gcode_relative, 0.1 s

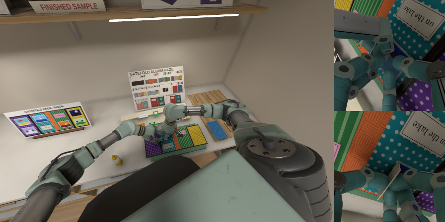R 411 -216 23, 3 10 -99, 26 96 10, 0, tips 0 -9 131, 5 5 131, -6 5 132. L 419 -183 33, -20 -72 -66, -75 55 -37, 12, tips 0 13 146, 13 -7 147, -12 -7 146. Base. Head -29 49. Camera 94 -39 685, 58 -31 -75, -48 -88 0

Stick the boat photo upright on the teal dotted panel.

T1 G91 G1 X-0.6 Y-1.3 Z0.2 A0.0 B0.0 C0.0 S2.5
T1 M100 (index) -1.7 -0.9 -0.8
T1 M100 (middle) 1.7 -0.9 -0.7
T2 G91 G1 X0.0 Y0.0 Z0.0 A0.0 B0.0 C0.0 S18.8
T2 M100 (thumb) 0.0 2.0 0.6
